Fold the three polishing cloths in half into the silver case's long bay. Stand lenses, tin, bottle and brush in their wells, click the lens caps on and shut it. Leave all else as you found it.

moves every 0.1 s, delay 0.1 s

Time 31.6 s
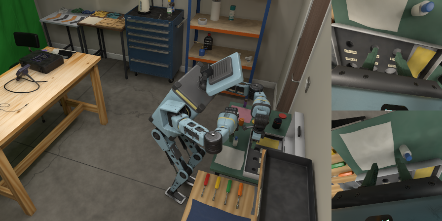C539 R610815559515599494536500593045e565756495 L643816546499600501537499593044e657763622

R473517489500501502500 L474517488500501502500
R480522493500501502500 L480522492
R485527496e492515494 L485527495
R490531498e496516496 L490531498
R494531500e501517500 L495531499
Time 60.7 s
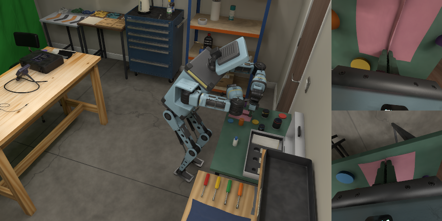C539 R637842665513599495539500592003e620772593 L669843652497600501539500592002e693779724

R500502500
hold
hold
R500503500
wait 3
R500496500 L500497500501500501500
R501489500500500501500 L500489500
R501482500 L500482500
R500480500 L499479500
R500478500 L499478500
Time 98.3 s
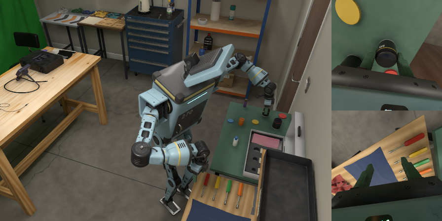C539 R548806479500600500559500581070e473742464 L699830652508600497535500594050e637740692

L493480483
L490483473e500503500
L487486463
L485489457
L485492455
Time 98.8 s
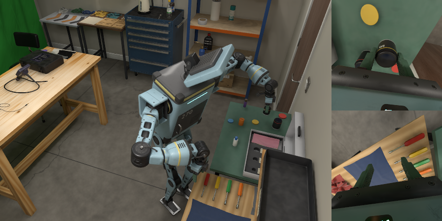C539 R548806479500600500559500581070e473742464 L695819641508600497535500594050e636741692

L487495457
L487497457
L487498456
L488498454
L488498453
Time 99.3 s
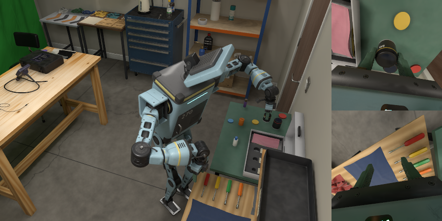C539 R548806479500600500559500581070e473742464 L687817617508600497535500594050e646742683

L488498453
L489498453
L490499452e519502463
L491500452e518500460
L492499452e516500459
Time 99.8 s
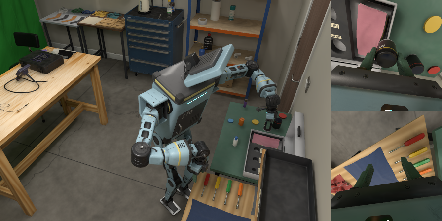C539 R548806479500600500559500581070e473742464 L681816592508600497535500594050e657744665

L492499453e513502458
L494499453e511501457
L495499454e508502458
L495501456e506504458
L496498456e503502459
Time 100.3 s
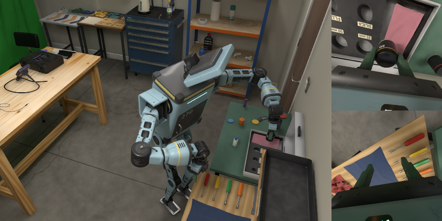C539 R548807479500600500559500581070e473742464 L678817567508600498535500594050e663745642

L496499457
L496498458
L496500461
L497500463
L497500465
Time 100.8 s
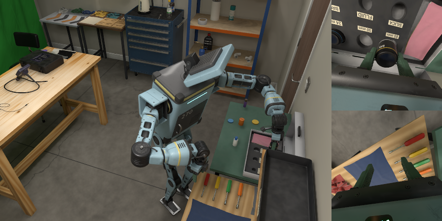C539 R548806478500600500559500581070e473742464 L676816544508600497535500594050e664746620

L496500467
L496502470
L497503474
L499502485
hold
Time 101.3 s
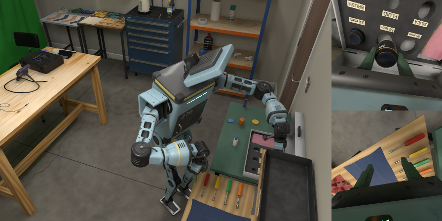C539 R548806478500600500559500581070e473742464 L675817527508600497535500594050e660748603

hold
L500499501
hold
hold
L500507500e500500499
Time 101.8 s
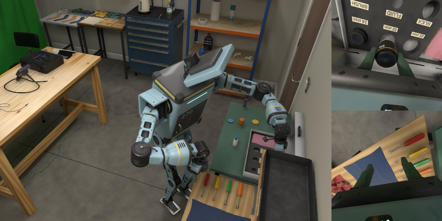C539 R548806478500600500559500581070e473742464 L675818526508600497535500594050e659749602

L500515500e499504498
L500518500e498508498
L500514500e498507498
L500510500e499505499
L499507500e499503499
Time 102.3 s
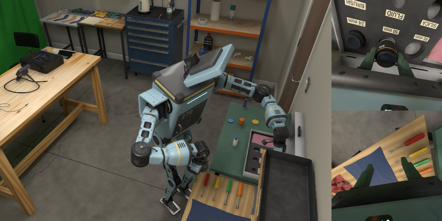C539 R548806478500600500559500581070e473742464 L675825526508600497535500594050e659751601

hold
hold
L500500500
hold
hold
L500501500
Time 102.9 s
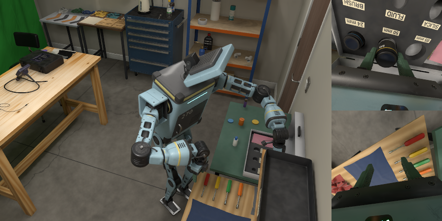C539 R548806478500600500559500581070e473742464 L675826526508600497535500594050e658752601

L500503500
L500504500
L500504500
L500504500
L500504500
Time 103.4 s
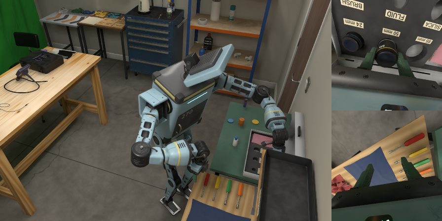C539 R548806478500600500559500581070e473742464 L675828526508600497535500594050e658753601

L500503500
L500504500
L500504500
L500504500
L500504500
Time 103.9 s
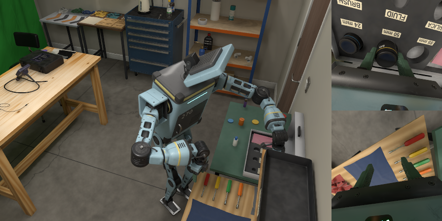C539 R548806478500600500559500581070e473742464 L675831526508600497535500594050e658754600

L500504500
L500504500
L500504500
L500504500
L500503500
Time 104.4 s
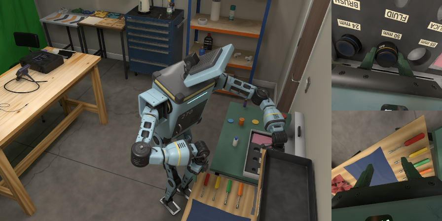C539 R548806478500600500559500581070e473742464 L675833526508600497535500594050e657756600

hold
L500499500
hold
hold
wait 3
L500500500500500500514
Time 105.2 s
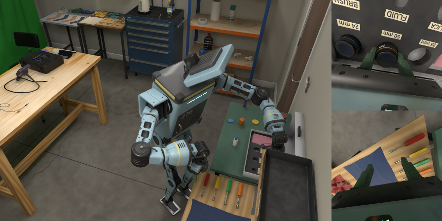C539 R548806478500600500559500581070e473742464 L675833526508600497535500594050e657756600

hold
hold
hold
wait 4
L500490501
L500479501
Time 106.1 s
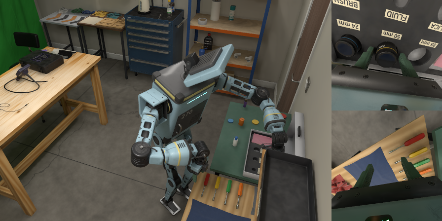C539 R548806479500600500559500581070e473742464 L675833526508600497535500594064e657756600

L501474503
L500477507500501500503
L501478515
L502479524
L504484530
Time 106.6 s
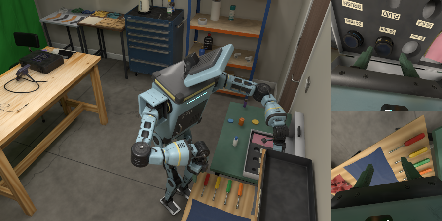C539 R548806478500600500559500581070e473742464 L675821530509600497536500593067e661749609

L506489532
L507493533e506492532
L508495534500500501503e505492533
L508496535
L509497537
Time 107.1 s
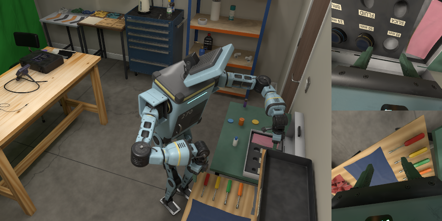C539 R548806478500600500559500581070e473742464 L678816546508600496536500593070e664746623

L511495539
L512496540
L512498541
L513498541
L515498542
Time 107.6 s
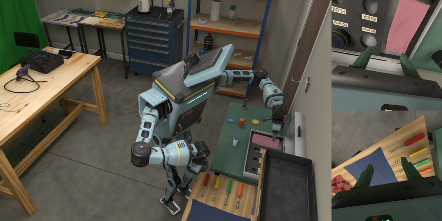C539 R548806479500600500559500581070e473742464 L683814567508600496536501593070e663745643

L516498541
L517498541
L518499539
L519500538
L520500537
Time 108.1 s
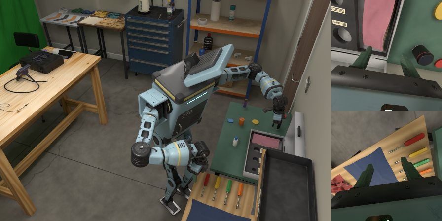C539 R548806479500600500559500581070e473742464 L692813589508600496536501593070e658744661

L522500536
L523501535
L524502535
L523504534
L520506529
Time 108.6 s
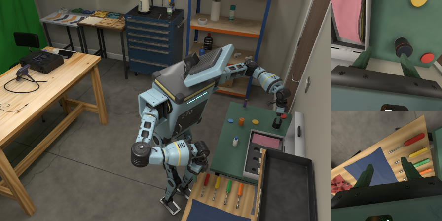C539 R548806479500600500559500581070e473742464 L703813608507600496536501593070e654743671

L515508522
L510517516
L507526511
L503530505e503502494
L501528501
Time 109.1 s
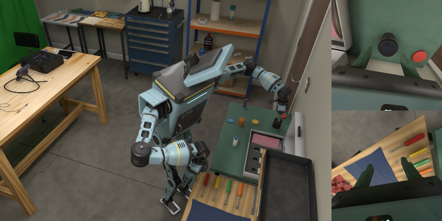C539 R548806479500600500559500581070e473742464 L711821620507600497536500593070e653744672

L500525499
L499524500
L500514500
hold
hold
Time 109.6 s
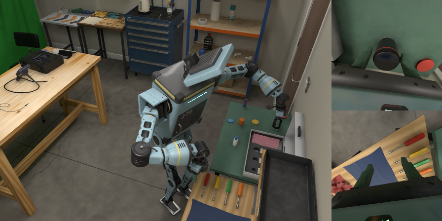C539 R548806478500600500559500581070e473742464 L711833620507600497536500593070e655746669

hold
hold
L500500499500500500494
hold
L500500500500500500494
hold
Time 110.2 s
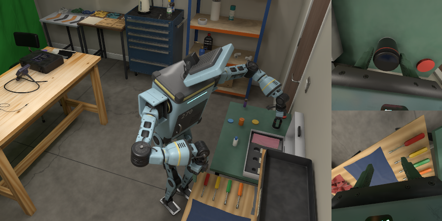C539 R548806478500600500559500581070e473742464 L711833620508600497536500593059e655746669

L500500500500500500494
hold
L500500500500500500494
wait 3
L499489500
L498478499
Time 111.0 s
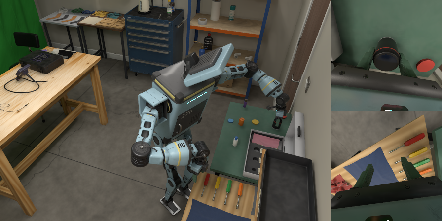C539 R548806478500600500559500581070e473742464 L711833620507600497536500593057e655746669

L498474497
L495477494
L491479485
L486482476
L482485468
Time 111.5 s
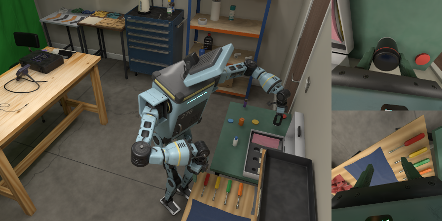C539 R548806479500600500559500581070e473742464 L708821616508600497536500593057e653744672

L480487464
L481492464
L483495465
L483497465e509499481
L484497463e510498477
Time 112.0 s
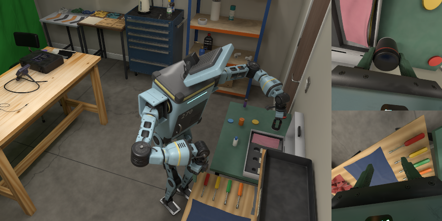C539 R548806478500600500559500581070e473742464 L698817597508600497536500593057e657744665

L485497461e510500474
L485497461e509501473
L485499462e508501471
L486498462
L487498462
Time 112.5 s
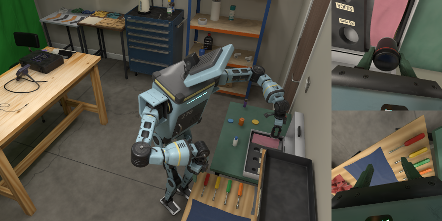C539 R548806478500600500559500581070e473742464 L690816574508600497536500593057e662744648

L488500464
L490498465
L491498467
L491500469
L493501471
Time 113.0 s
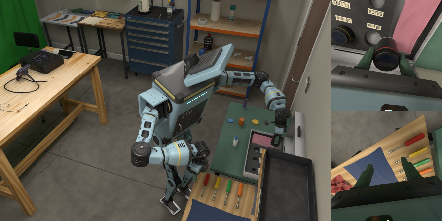C539 R548806478500600500559500581070e473742464 L685816558507600497536500593057e664746635

L495501474e500499475
L496501477
L497500486
hold
hold
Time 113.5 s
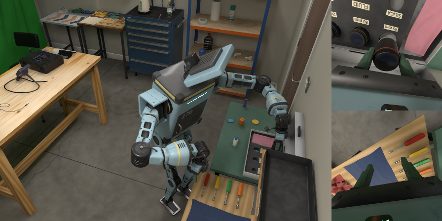C539 R548806478500600500559500581070e473742464 L683817546508600497536500593057e664746623

hold
L500507501
L500514501
L500517501
L500513500
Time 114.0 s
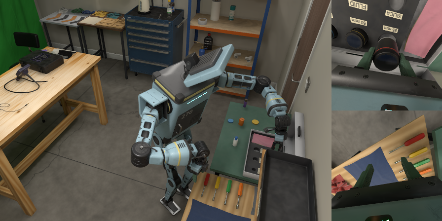C539 R548806478500600500559500581070e473742464 L683822547508600497536500593057e664748622

L500509501
L500505500
L500502500
hold
hold
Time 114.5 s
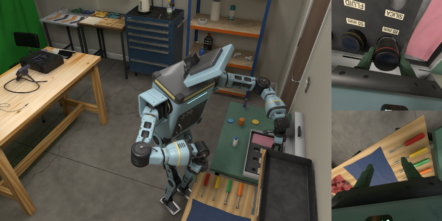C539 R548806478500600500559500581070e473742464 L683825547508600497536500593057e664750622

hold
L500501500
L500503500
L500504500
L500503500
L499503500
L499504500
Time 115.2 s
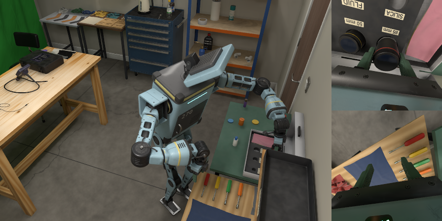C539 R548806478500600500559500581070e473742464 L683827547508600497536500593057e663751622

L500504500
L500503500
L500503500
L499504500
L500504500
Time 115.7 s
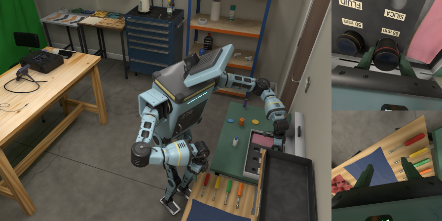C539 R548806478500600500559500581070e473742464 L683829547508600497536500593057e663752621

L500504500
L500503500
L500503500
L500503500
L500503500
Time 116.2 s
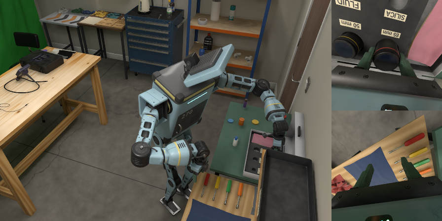C539 R548806478500600500559500581070e473742464 L683832547508600497536500593057e663753621

L500502500
L500499500
hold
hold
hold
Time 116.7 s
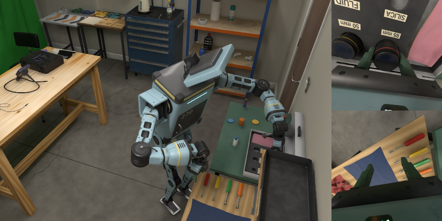C539 R548806478500600500559500581070e473742464 L683832547508600497536500593057e663753621

hold
hold
L500500500500500500513
hold
hold
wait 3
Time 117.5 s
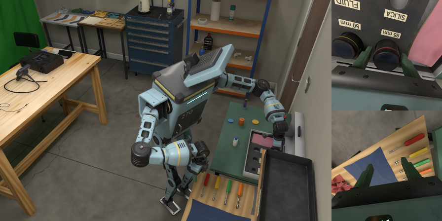C539 R548806478500600500559500581070e473742464 L683832547508600497536500593070e663753621

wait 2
L500489500
L499478500500499499500
L499474500
L497478503
L494481511501500501500
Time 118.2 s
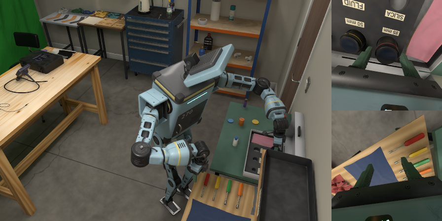C539 R548806479500600500559500581070e473742464 L682825547509600497535500594070e663751622

L490484521501500501497
L486489529500500501500
L484492533500500501500
L485497534501500502500e499493533
L486500533501500502497
